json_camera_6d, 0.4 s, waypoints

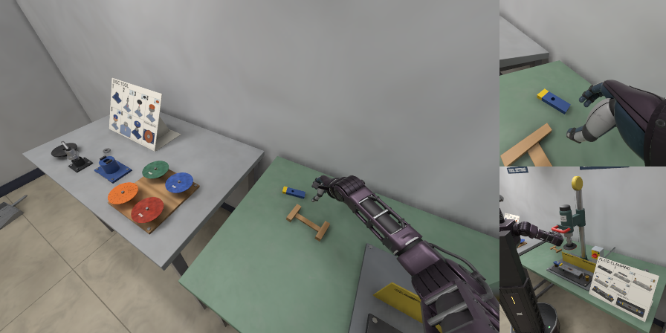R 242 97 740, -28 60 75, 30 -69 66, 50, tips 12 8 104, 20 71 105, 5 70 105, -8 34 56, -18 33 51. Base. Camera 668, 0 -72 -69
{"arm": {"position": [0.242, 0.097, 0.740], "rotation": [-0.913, -0.407, -0.011, 0.299, -0.687, 0.662], "gripper": 0.050, "thumb": [0.012, 0.008, 0.104], "index": [0.020, 0.071, 0.105], "middle": [0.005, 0.070, 0.105], "ring": [-0.008, 0.034, 0.056], "little": [-0.018, 0.033, 0.051]}, "base": [0.000, 0.000, 0.000]}

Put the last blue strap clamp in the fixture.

{"arm": {"position": [0.240, 0.097, 0.739], "rotation": [-0.914, -0.407, -0.011, 0.298, -0.689, 0.661], "gripper": 0.050, "thumb": [0.012, 0.008, 0.104], "index": [0.020, 0.071, 0.105], "middle": [0.005, 0.070, 0.105], "ring": [-0.008, 0.034, 0.055], "little": [-0.018, 0.032, 0.051]}, "base": [0.019, -0.036, 0.130]}
